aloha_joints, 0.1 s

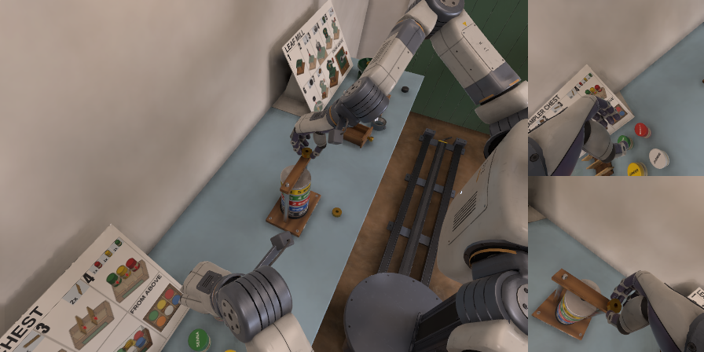R joints 121 22 -104 114 -102 77 -86, 499 -9 1060, 0 1 -100, 100 0 0, 20, tips 16 30 123, 21 65 124, 4 65 125, -13 62 121, -28 64 110. L joints 104 86 -85 115 82 -74 28, 489 403 1067, 0 0 -100, -100 5 0, 41, tips 15 -19 124, 21 -74 125, 4 -75 125, -13 -75 122, -28 -77 110. Torso joints 654. Base. Camera 311 505 1657, 33 -52 -79, -87 -50 -3
[1.818, 1.495, -1.486, 2.007, 1.433, -1.291, 0.488, 0.42, 0.015, -0.019, 0.124, 0.021, -0.074, 0.125, 0.004, -0.075, 0.125, -0.013, -0.075, 0.122, -0.028, -0.077, 0.110, 2.105, 0.393, -1.821, 1.986, -1.787, 1.342, -1.505, 0.21, 0.016, 0.030, 0.123, 0.021, 0.065, 0.124, 0.004, 0.065, 0.125, -0.013, 0.062, 0.121, -0.028, 0.064, 0.110, 0.654, 0.000, 0.000, 0.000]

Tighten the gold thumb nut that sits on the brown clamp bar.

[1.818, 1.493, -1.486, 2.007, 1.432, -1.291, 0.490, 0.42, 0.015, -0.019, 0.124, 0.021, -0.074, 0.125, 0.004, -0.075, 0.125, -0.013, -0.075, 0.122, -0.028, -0.077, 0.109, 2.120, 0.220, -1.843, 1.838, -1.651, 1.616, -1.075, 0.04, 0.017, 0.052, 0.116, 0.020, 0.052, 0.121, 0.004, 0.057, 0.122, -0.013, 0.060, 0.121, -0.028, 0.062, 0.110, 0.654, 0.000, 0.000, 0.000]
